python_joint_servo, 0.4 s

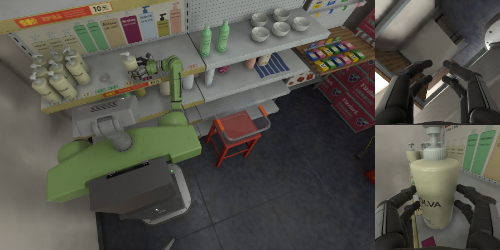R joints 18 6 75 57 119 -116 87, 573 -97 1105, 37 91 -18, 93 -37 0, 75, tips 18 -47 147, 18 44 147, -18 44 147, -18 -45 147. L joints 1 -19 14 38 113 144 -106, -67 234 452, -97 14 -19, 4 -71 -71, 20, tips 18 18 146, 18 -18 147, -18 -18 147, -18 18 147. Torso joints 521. Base. Camera -271 -134 1863, 45 -16 -88, -34 -94 0
right.servo_j([0.310, 0.099, 1.312, 0.995, 2.076, -2.032, 1.518])
right.gripper.move(0.075)
right.move_thumb(0.018, -0.047, 0.147)
right.move_index(0.018, 0.044, 0.147)
right.move_middle(-0.018, 0.044, 0.147)
right.move_ring(-0.018, -0.045, 0.147)
left.servo_j([0.019, -0.340, 0.247, 0.655, 1.979, 2.511, -1.852])
left.gripper.move(0.020)
left.move_thumb(0.018, 0.018, 0.146)
left.move_index(0.018, -0.018, 0.147)
left.move_middle(-0.018, -0.018, 0.147)
left.move_ring(-0.018, 0.018, 0.147)
torso.move(0.521)
base.move(0.000, 0.000, 0.000)

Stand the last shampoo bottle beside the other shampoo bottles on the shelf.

right.gripper.move(0.051)
right.move_thumb(0.018, -0.021, 0.143)
right.move_index(0.018, 0.008, 0.139)
right.move_middle(-0.018, 0.009, 0.139)
right.move_ring(-0.018, -0.011, 0.139)
left.gripper.move(0.019)
left.move_index(0.018, -0.017, 0.146)
left.move_ring(-0.018, 0.018, 0.146)
